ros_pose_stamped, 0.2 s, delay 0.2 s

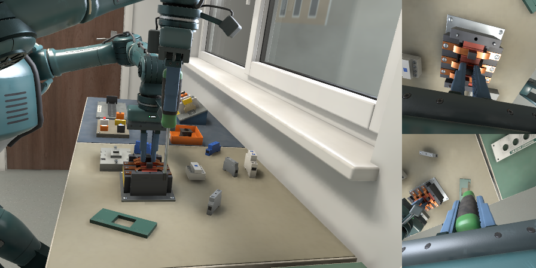R 436 -261 271, 0 1 -100, -14 -99 -1, 29. L 416 -40 82, 1 1 -100, -100 -8 -1, 13. Base. Camera 377 -850 402, 19 94 -29, 98 -16 12
right_pose: {position: {x: 0.4363, y: -0.2611, z: 0.2713}, orientation: {x: -0.997, y: 0.071, z: -0.001, w: 0.003}}
right_gripper: {position: 0.0287}
left_pose: {position: {x: 0.4162, y: -0.0397, z: 0.0823}, orientation: {x: -0.735, y: 0.678, z: -0.001, w: 0.005}}
left_gripper: {position: 0.0129}
base: {forward: 0.0000, left: 0.0000, turn_left: 0.000}

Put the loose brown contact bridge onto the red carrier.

right_pose: {position: {x: 0.4363, y: -0.2609, z: 0.2717}, orientation: {x: -0.997, y: 0.071, z: -0.001, w: 0.003}}
right_gripper: {position: 0.0000}
left_pose: {position: {x: 0.4164, y: -0.0393, z: 0.0775}, orientation: {x: -0.735, y: 0.678, z: -0.001, w: 0.005}}
left_gripper: {position: 0.0085}
